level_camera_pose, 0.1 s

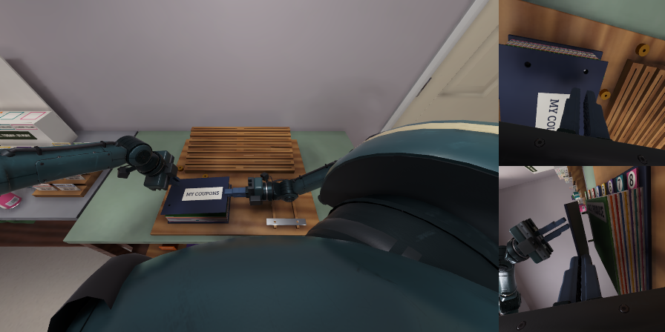R -74 512 322, -100 7 0, 7 100 0, 2. L -257 481 349, 9 96 27, 0 -27 96, 7. Base. Head -35 49. Camera 610, 0 75 66, 100 0 0
R482628330400507500507600500002 L436620337509596527500473596007 B500500500 E500500

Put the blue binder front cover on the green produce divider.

R482629330400507500507600500000 L436620337509596527500473596009
